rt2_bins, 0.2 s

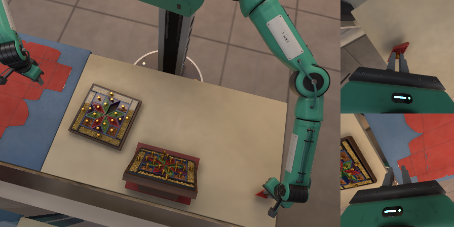R 532 -405 153, 0 0 -100, -8 -100 0, 24. L 611 673 61, 0 0 -100, -47 -88 0, 11. Base. Camera 806 247 1139, -33 -7 -94, -35 93 5

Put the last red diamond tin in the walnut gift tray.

0 128 128 128 128 128 128 200 121 112 153 129 128 132 254 128 128 128
